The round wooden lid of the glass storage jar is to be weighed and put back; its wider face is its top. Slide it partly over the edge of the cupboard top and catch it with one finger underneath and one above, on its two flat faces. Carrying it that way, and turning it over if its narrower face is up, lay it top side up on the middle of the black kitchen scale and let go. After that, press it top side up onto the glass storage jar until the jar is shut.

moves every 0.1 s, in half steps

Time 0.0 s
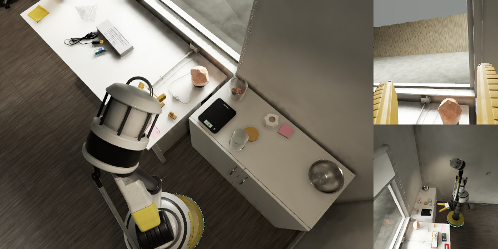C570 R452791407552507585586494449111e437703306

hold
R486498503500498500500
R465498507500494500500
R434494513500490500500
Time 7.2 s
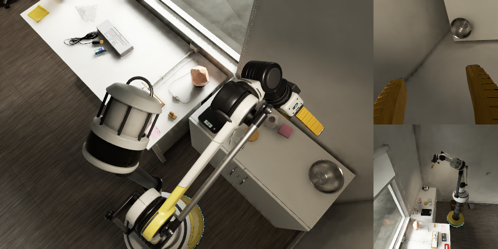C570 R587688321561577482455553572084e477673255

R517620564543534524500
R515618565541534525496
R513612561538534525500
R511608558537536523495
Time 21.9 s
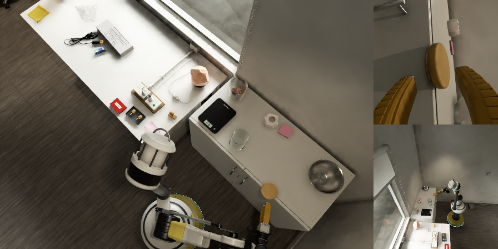C570 R606905270528521594506402520060e541808222

R514516542
R516516550
R515508544
R512504539500500500500
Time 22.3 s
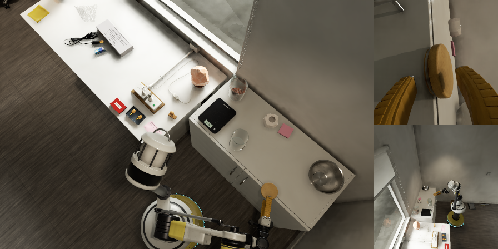C570 R609908280527521594506402520060e543811227

R509502534
R506500519
hold
hold
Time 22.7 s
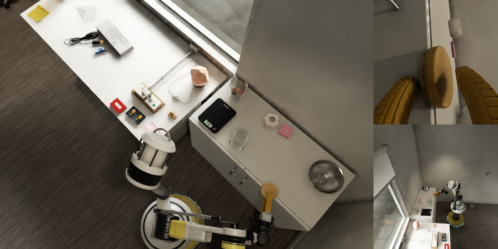C570 R611908285527521594506402520060e544811230

R499500498500500500485
R500500500
hold
hold
hold
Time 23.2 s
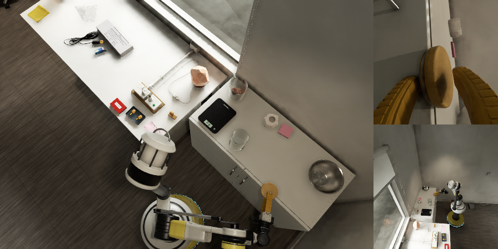C570 R611908285527521594506402520046e544811230

hold
R500498500500500500491
hold
R500498500
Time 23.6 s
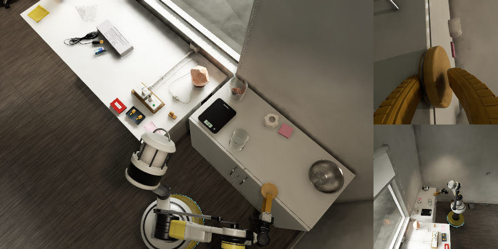C570 R611908285527521594506402520037e544811230

R500498500500500500462
hold
hold
hold
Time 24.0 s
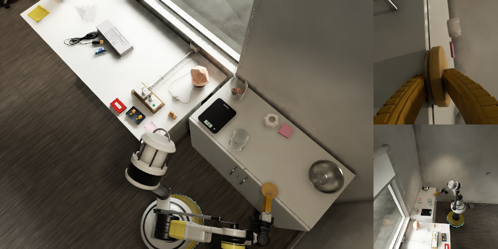C570 R610907285527520594506402520023e544811230

hold
hold
R500480500
R501456502
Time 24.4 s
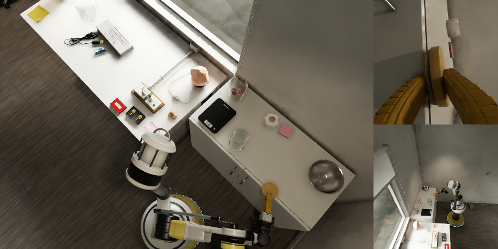C570 R611904285527521594506402520022e543810230

R511442512
R523442522
R529456528
R526472527
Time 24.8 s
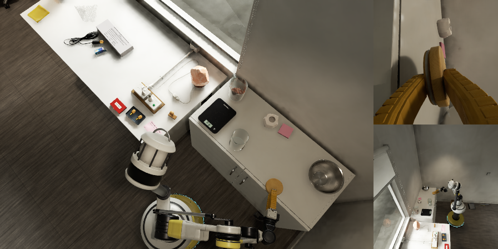C570 R615893289527522594506402521022e537801234

R518488516
R507496505
hold
hold
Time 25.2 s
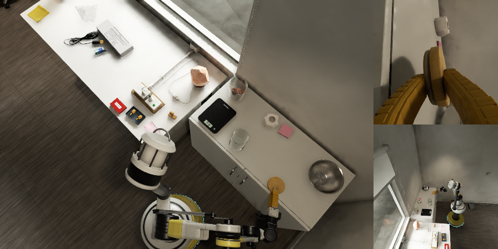C570 R617892291527521594506402520022e537801235

R499484519496502502500
R497466540492502502500
R493448563486502503500
R495434578484504504500
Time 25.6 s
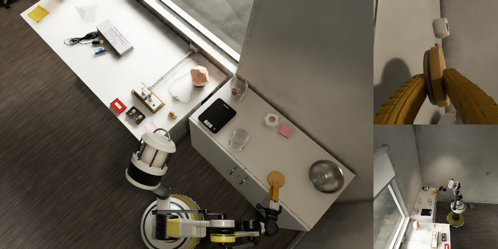C570 R616884301527529592508404528022e531793240

R493426588482506505500
R492424591482506505500
R491424592482506505500
R487426594482506505500
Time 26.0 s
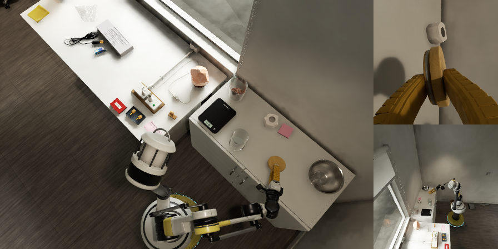C570 R615868321529544585514410542022e513780249

R481430595484506504500
R474438598487506505500
R466446601489506504500
R460454602490506503500
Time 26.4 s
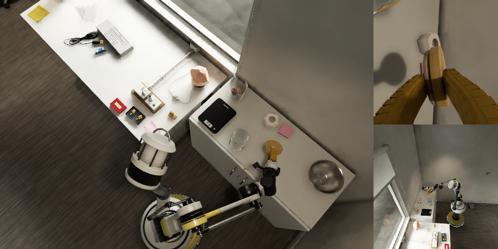C570 R609856339530554579519416550022e500773254

R451462602492506502500
R443470601495506503500
R436478603496506502500
R432486601498504501500
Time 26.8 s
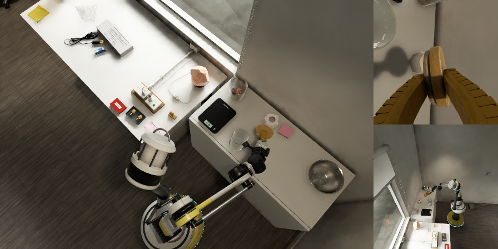C570 R596849364532559574523419554022e491771259

R427494596500504500500
R424500594502504499500
R422506590502504499500
R426512586503504501500
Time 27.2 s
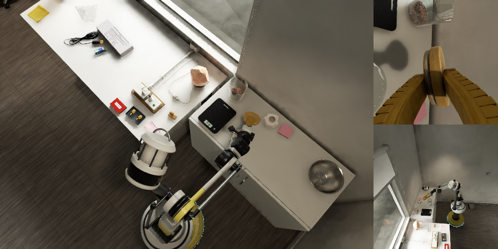C570 R581849382535559573525419553022e487771264

R426520581503504501500
R423530576504502498500
R425540568504502498500
R428548560504502500500
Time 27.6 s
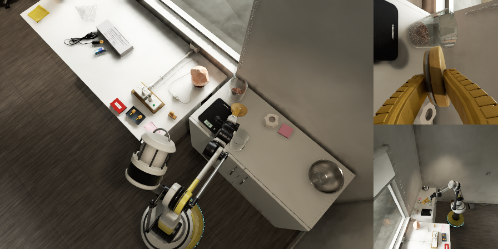C570 R563857401538556573525417550022e485773271

R433556548506502499500
R436566537505502497500
R440574528505500497500
R444576523505500497500
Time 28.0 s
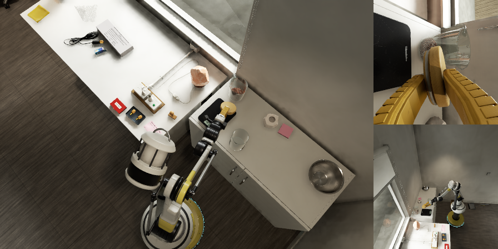C570 R550872408540551576524414545022e485777281

R447574520505500497500
R449574519505500497500
R462556514504500498500
R473540508
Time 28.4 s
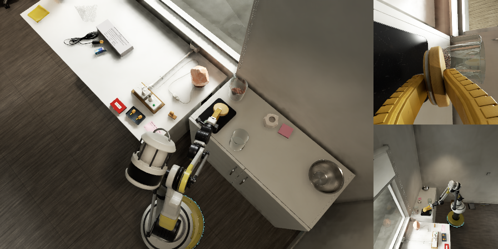C570 R541885412542547578522411541022e485784293

R484520504
R496506500500500500500
hold
hold
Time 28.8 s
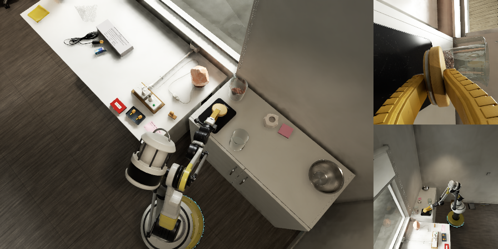C570 R539888412542547578522412541022e485785295

R503514505
R502530508
R502534508
R502526504
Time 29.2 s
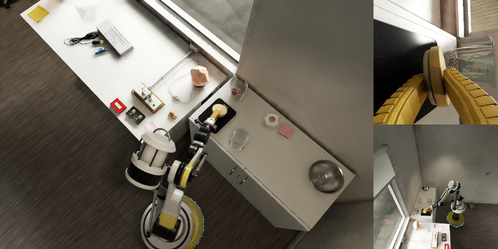C570 R539893414542546578522411541022e487788298

R501522502
R501518502498500501520
hold
R500502500
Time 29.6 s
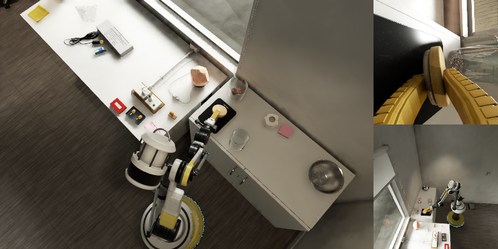C570 R539896414542547578522412542022e488790301

hold
hold
hold
R500500500498500501508
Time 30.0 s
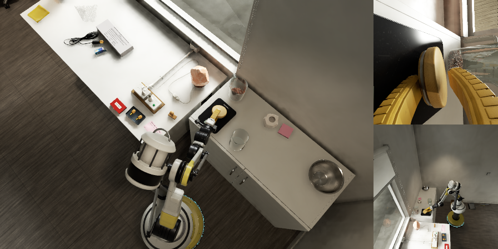C570 R539896414542547578522412542044e488790301

R501502502491500505500
R501502502481500511511
R502500499475500513500
R497498495475500513514
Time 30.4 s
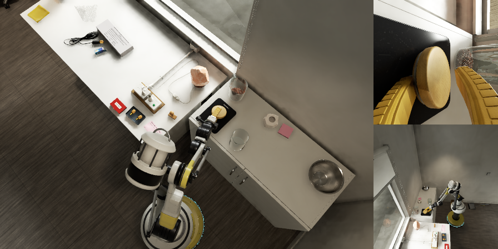C570 R539896414537561570529421554063e487788298

R493496488479500511500
R489500481482500510500
R489500479488500507500
R489500479491500505500
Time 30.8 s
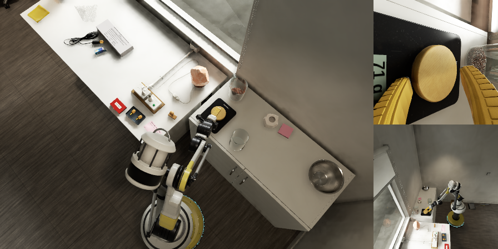C570 R537896410533571562534430563072e486785294

R492500486
hold
hold
hold
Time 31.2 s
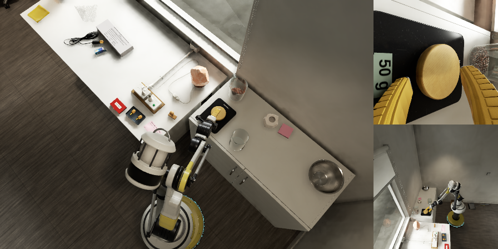C570 R537896409533572561534430563072e485784293

R499474494500500500507
R497450490502504504518
R498450492512522526500
R503470501522542549525
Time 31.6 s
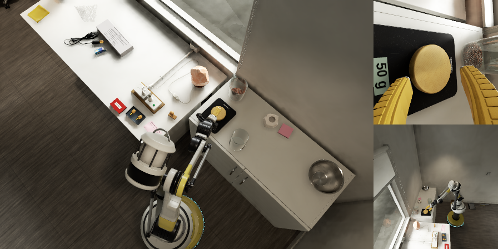C570 R536887408530573562550433555076e483780288

R509492509526552561500
R511504512526556565519
R513510516527558570500
R515510515525556566506
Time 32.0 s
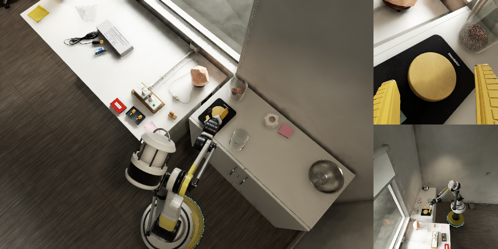C570 R539888411521573565592463512109e487781289

R514506513523552563500
R511504512519542551500
R507502510513530536500
R505502504508518523500
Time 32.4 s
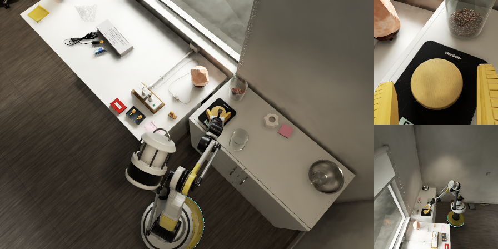C570 R541889413515571569598497482111e490783290

R503500501504508511500
hold
hold
hold
R501518511
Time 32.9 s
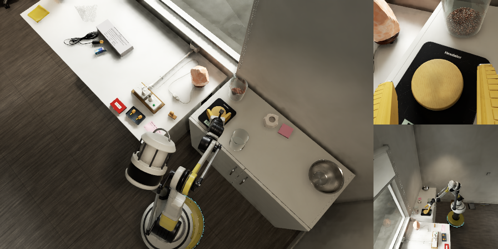C570 R541889413514571569598500479111e491784290

R501534522
R502542524
R501540515
R502538508
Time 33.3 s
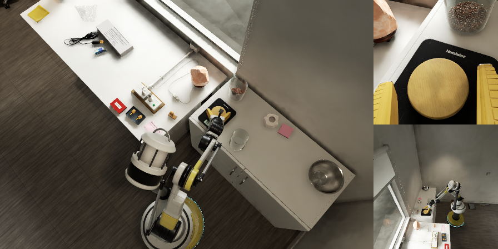C570 R541897417514570569598500480111e493789297

R502532504
R500518500
hold
hold
R500498500500500500460
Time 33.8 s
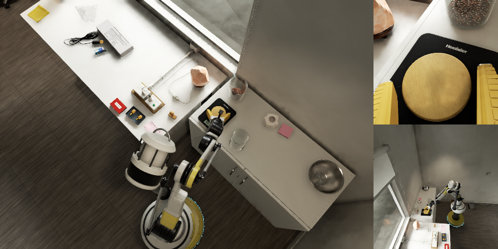C570 R542901418514571569598500480111e494791299

R500500500500500500460
R500500500500500500460
hold
hold
R500500500500500500460
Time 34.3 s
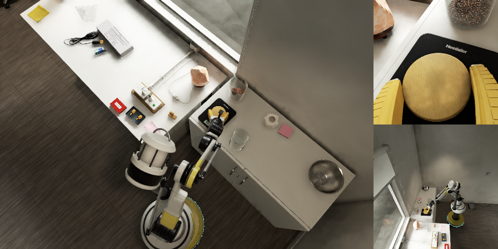C570 R542901418514571569598500480094e494791299

R500500500500500500490
R500500500500500500490
R500500500500500500490
hold
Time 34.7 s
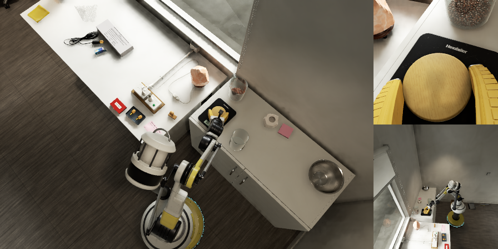C570 R542901418514571569598500480093e494791299

hold
hold
hold
R500474500
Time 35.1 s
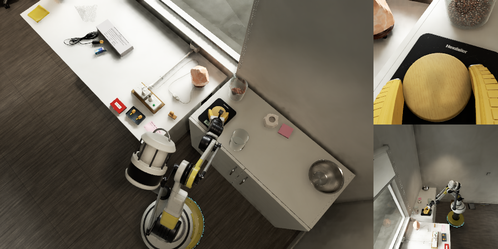C570 R542901418514571569598500480093e494791299

R502446499
R509422491500502500500
R518410483502504499500
R531404469502506499500
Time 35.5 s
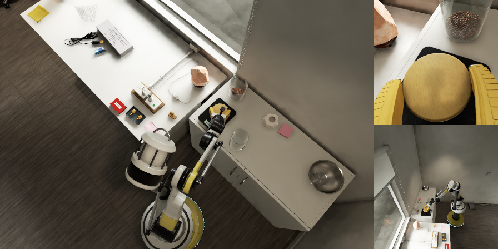C570 R544886416515571569598500478093e491784291

R539404458502508499500
R544410447502510499500
R545416437502512499500
R543426429502514499500
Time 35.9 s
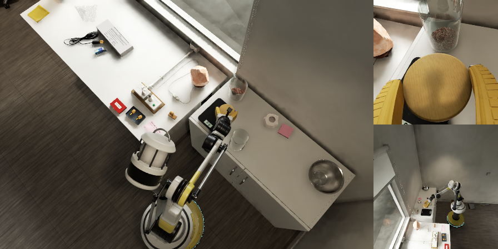C570 R551868406519571568596500473093e487775277

R545434419500514500500
R544450410500514500500
R543470404500516500500
R539492404499516498500
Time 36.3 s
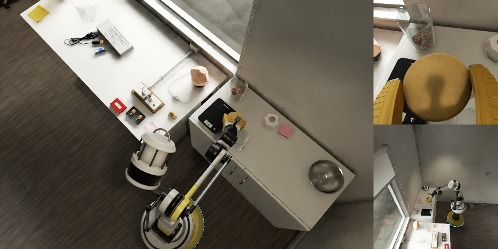C570 R562855385527571565592501461093e481769263

R534510408499516498500
R525520429499512498500
R516520450500508500500
R507512476498506501500
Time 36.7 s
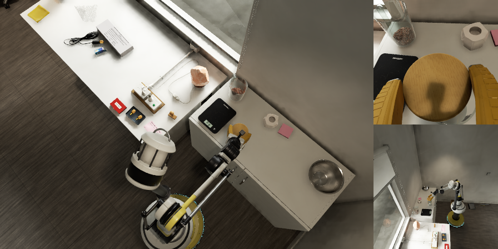C570 R568858369533570563589500454093e478768256

hold
hold
hold
R508512493
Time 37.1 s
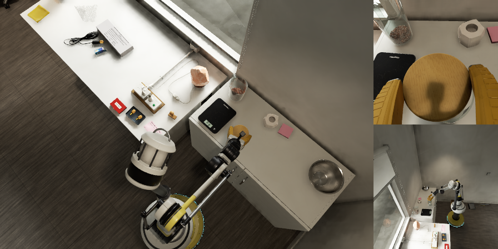C570 R568858368534571562588500452093e478768256

R516524487
R513528491
R504526498
R498524501
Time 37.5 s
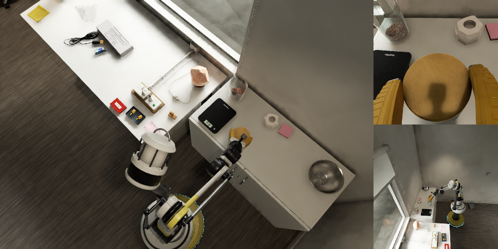C570 R570864367534571562588500452093e481768258

R500522500
R500520500
R500518500
R500514500
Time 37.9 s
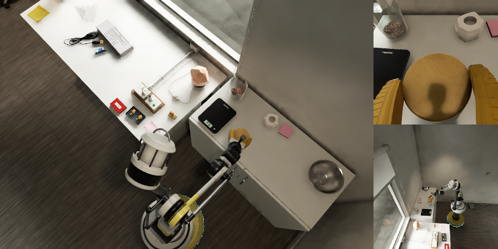C570 R570867367534570563588500452093e483769260

R500512500
hold
hold
R500504500
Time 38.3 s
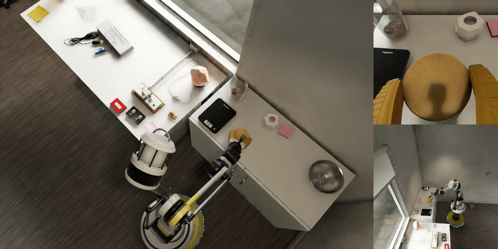C570 R570867367534570562588500452093e483769260

R500500500
R500498500
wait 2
R500500500
R500502500500500500516
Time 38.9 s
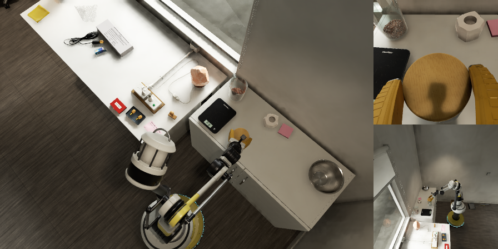C570 R570867367534571562588500452093e482769260

hold
hold
hold
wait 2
R499498498
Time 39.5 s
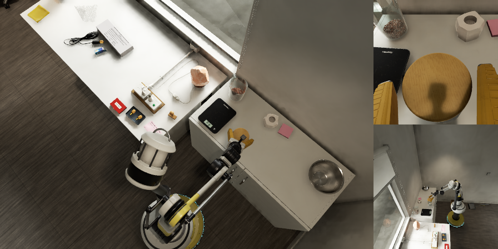C570 R570868367534571562588500452111e483769260

R496480493
R491460484
R483450468
R475446454
